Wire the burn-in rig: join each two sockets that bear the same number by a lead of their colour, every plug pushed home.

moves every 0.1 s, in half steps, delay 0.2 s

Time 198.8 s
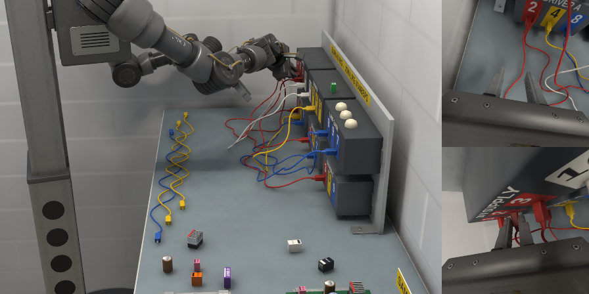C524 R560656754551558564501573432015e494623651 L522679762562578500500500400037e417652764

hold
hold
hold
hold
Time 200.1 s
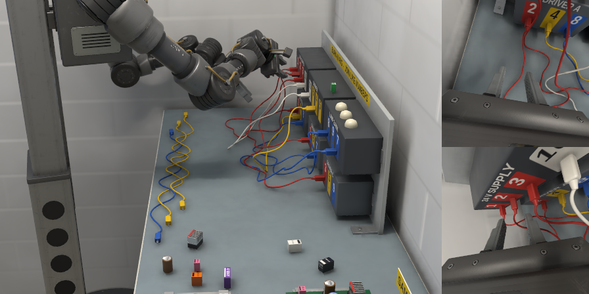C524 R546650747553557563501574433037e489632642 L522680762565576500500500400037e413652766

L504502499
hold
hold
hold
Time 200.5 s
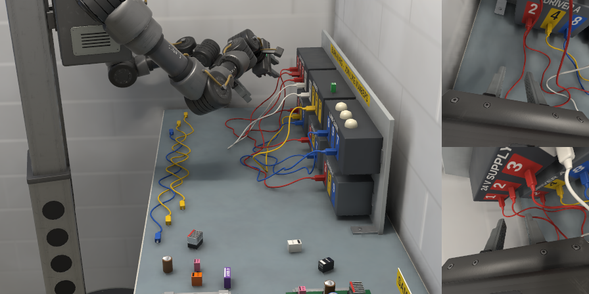C524 R544650748553557563501574432037e489633641 L522680762565576500500500400037e413652766

hold
R500500502 L500500502
hold
L498498500
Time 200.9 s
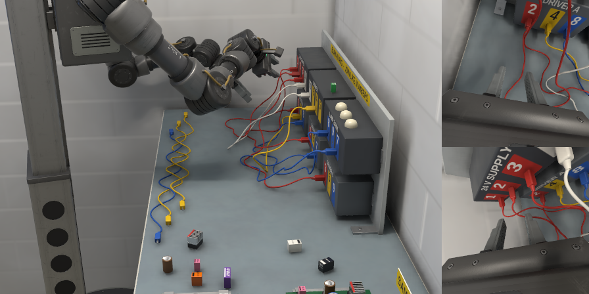C524 R544650748553557563501574432037e488633642 L522680762566576500500500400037e413652766

hold
hold
hold
B497500499
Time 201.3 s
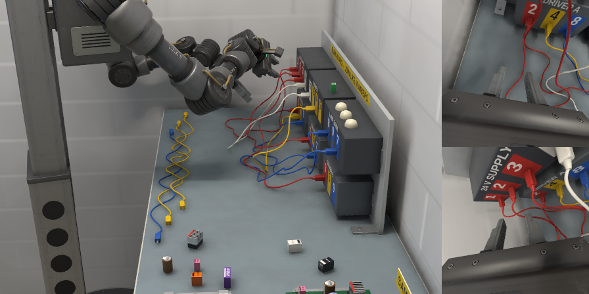C524 R544650748553557563501574432037e488633642 L522680762566576500500500400037e413652766

B489500495
B478500490
B465501484
L493494496 B454501480
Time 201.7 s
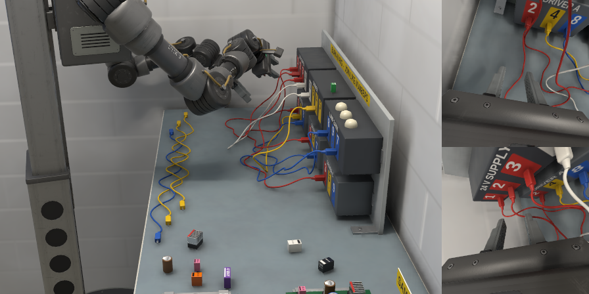C524 R543651746553557562500574432037e484633639 L521680761565576500500500400037e410652764

B445501476
R494496497 L496496497 B439501474
B434502470
B431502469
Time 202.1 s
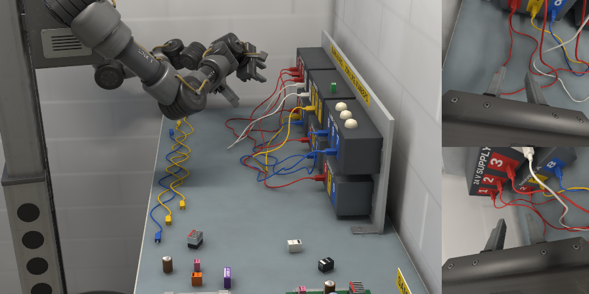C524 R527650733557557559496574433037e461633629 L506680748565576496494500400037e396652758

B430502469
B433502472
L498500500500502500500 B437502473
B444501476
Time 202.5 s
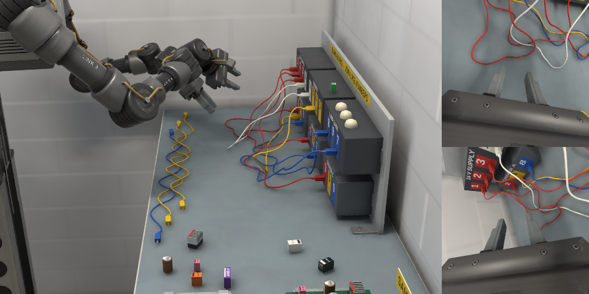C524 R505650715562557554491574433037e430633617 L485680732565576490485500401037e376652752

L504504502500500500500 B453501480
B463501484
L504502502 B476500489
B487500495
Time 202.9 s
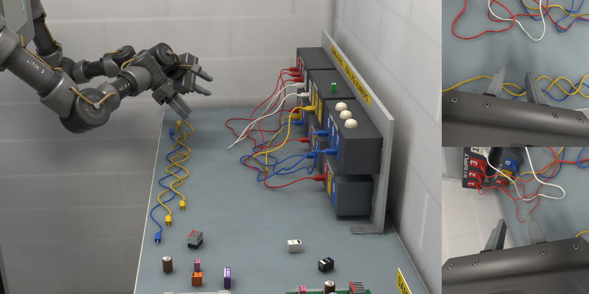C524 R485649703566557550486574434037e407633611 L467679721564575486478500403037e361652749

R506504502
hold
hold
hold
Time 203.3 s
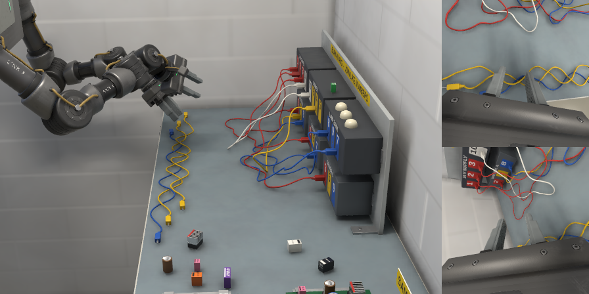C524 R482650701566557549485574434037e403633610 L464680720564575485477500403037e359652749

hold
hold
hold
hold
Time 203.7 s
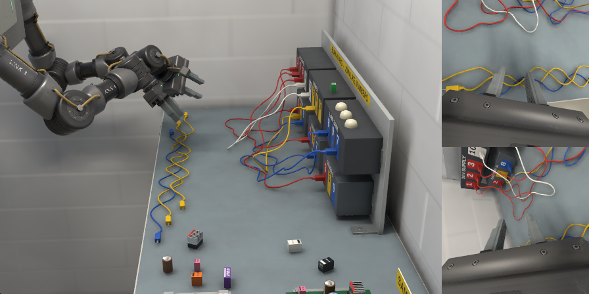C524 R482650700566557549485574434037e403633610 L464680719564575485476500403037e359652749

R495508474492506500500 L498500516500488502500
R486516444486514502500 L495496534500476502500
R480524421480520505500 L491494548500466504500
R480526415478522505500 L491494552500462504500
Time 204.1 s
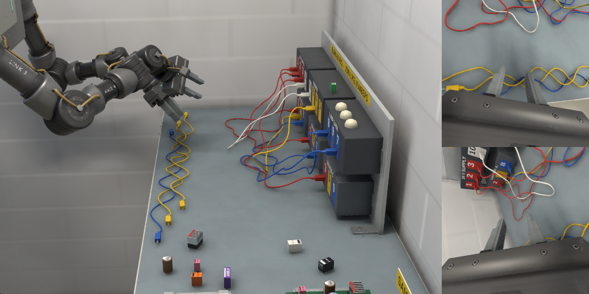C524 R482651697567559545483571432037e402634607 L464680722564576488481500402037e358652749

R482528410476524505500 L494496556500460504500
R482528410476524507500 L494498558502460504500
R481528408476524507500 L494496558500460506500
R482528410476524509500 L494494558500460504500
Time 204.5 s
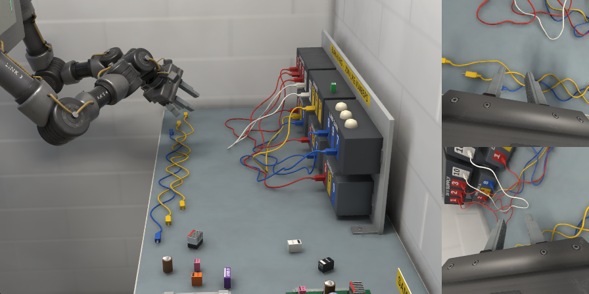C524 R477656680571566525470560426037e402635598 L462679732563578505508500400037e356651754

R481530408476524509500 L494496556498460504500
R482530410478522509500 L494498556500460504500
R486534412478522511500 L498504554498460504500
R492538414480522513500 L504510556500458502500
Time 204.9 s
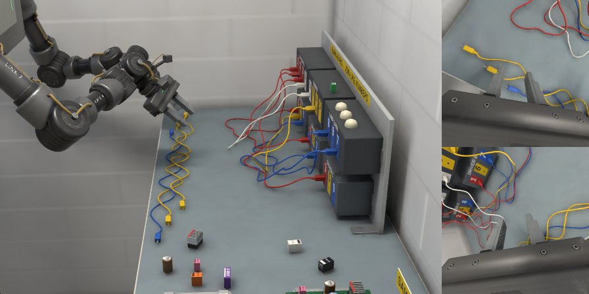C524 R473662662569572502455546423037e404633589 L461678744557580521535500406037e359647761

R496542416480520513500 L507516552500458502500
R498544416482520512500 L507518552500460502500
R496544418482520514500 L507520548498460502500
R496544418482520514500 L509518548498460500500
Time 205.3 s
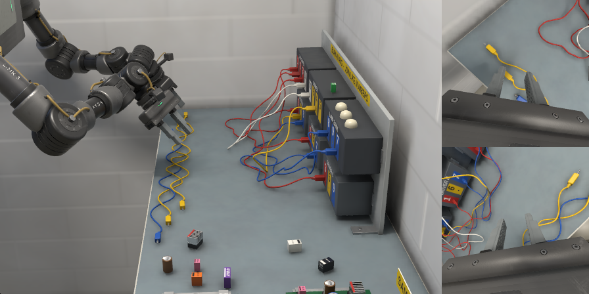C524 R472670644562576483441531425037e403634584 L462680755547581536560500420037e366642768

R496544418484520514500 L509518550500460500500
R498544418484520516500 L509518550500460502500
R498544418484520516500 L509520550500460502500
R498542420486518516500 L509518546498462500500
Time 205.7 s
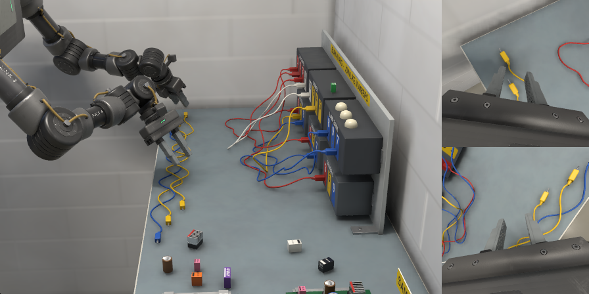C524 R471679628550579466428516432037e400636582 L463684765535581547580500440037e373640767

R498538430488516514500 L507516542500466500500
R497530446490512510500 L505512532500472500500
R497514470494508506500 L502506518500484500500
hold
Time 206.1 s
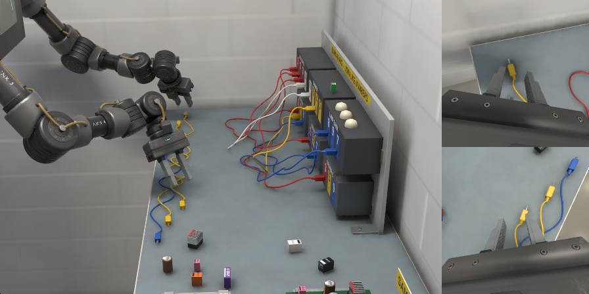C524 R471687613537580453420502441037e399636581 L465688774521582554593500463037e380638764

R500498500500500500500
hold
L498500500
hold
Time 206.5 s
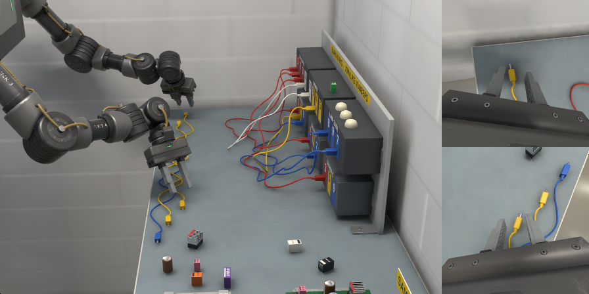C524 R470688610534580451418500442037e399637581 L466688775519582554594500467037e381638764

hold
R502500498 L500500500
hold
R502500500
L502500498
